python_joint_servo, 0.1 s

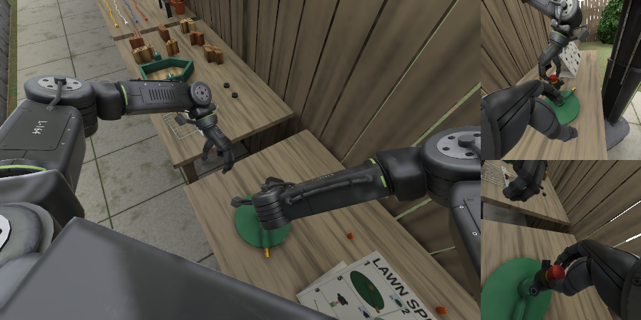R joints 82 7 -124 113 32 -81 125, 390 35 187, 0 0 -100, 100 3 0, 22, tips 12 21 104, 21 55 105, 5 56 105, -8 35 48, -18 34 43. L joints 74 47 -102 77 132 -76 -68, 420 210 225, -51 4 -86, 8 100 0, 53, tips 13 -6 105, 20 -72 105, 5 -72 105, -8 -34 55, -18 -33 50. Torso joints 912. Base. Camera 122 26 769, 52 18 -83, 33 -94 0
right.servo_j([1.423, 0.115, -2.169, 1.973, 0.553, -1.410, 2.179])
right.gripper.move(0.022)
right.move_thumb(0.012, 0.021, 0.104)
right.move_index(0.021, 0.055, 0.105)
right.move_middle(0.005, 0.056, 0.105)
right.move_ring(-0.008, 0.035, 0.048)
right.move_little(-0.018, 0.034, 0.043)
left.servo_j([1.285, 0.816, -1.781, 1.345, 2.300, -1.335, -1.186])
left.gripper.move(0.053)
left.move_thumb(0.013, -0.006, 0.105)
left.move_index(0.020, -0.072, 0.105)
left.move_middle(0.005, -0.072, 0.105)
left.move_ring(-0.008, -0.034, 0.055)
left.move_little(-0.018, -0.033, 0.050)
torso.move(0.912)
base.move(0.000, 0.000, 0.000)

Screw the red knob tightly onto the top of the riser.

right.servo_j([1.432, 0.088, -2.174, 1.960, 0.596, -1.439, 2.240])
right.gripper.move(0.007)
right.move_thumb(0.019, 0.041, 0.098)
right.move_index(0.018, 0.046, 0.102)
right.move_middle(0.005, 0.044, 0.101)
right.move_ring(-0.008, 0.036, 0.047)
right.move_little(-0.018, 0.035, 0.043)
left.servo_j([1.287, 0.818, -1.780, 1.348, 2.300, -1.335, -1.185])
left.move_thumb(0.014, -0.006, 0.105)
left.move_index(0.020, -0.073, 0.105)
left.move_little(-0.017, -0.033, 0.050)
